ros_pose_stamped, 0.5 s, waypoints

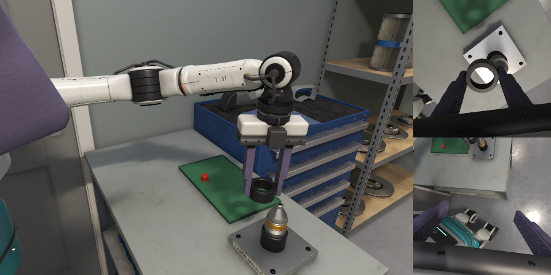R 338 -159 534, 16 39 -91, 42 -86 -30, 128. L 589 204 175, 0 0 -100, 100 -2 0, 58. Base. Camera 408 -280 533, 10 90 -43, 99 -9 4
right_pose: {position: {x: 0.3378, y: -0.1586, z: 0.5342}, orientation: {x: -0.956, y: -0.198, z: -0.121, w: 0.181}}
right_gripper: {position: 0.1280}
left_pose: {position: {x: 0.5894, y: 0.2043, z: 0.1746}, orientation: {x: -0.714, y: -0.700, z: 0.001, w: 0.002}}
left_gripper: {position: 0.0577}
base: {forward: 0.0000, left: 0.0000, turn_left: 0.000}

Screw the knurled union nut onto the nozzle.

right_pose: {position: {x: 0.3377, y: -0.1585, z: 0.5346}, orientation: {x: -0.956, y: -0.198, z: -0.121, w: 0.181}}
left_pose: {position: {x: 0.5993, y: 0.1626, z: 0.1701}, orientation: {x: -0.674, y: -0.738, z: -0.001, w: -0.001}}
left_gripper: {position: 0.0477}
base: {forward: -0.0005, left: 0.0000, turn_left: 0.001}
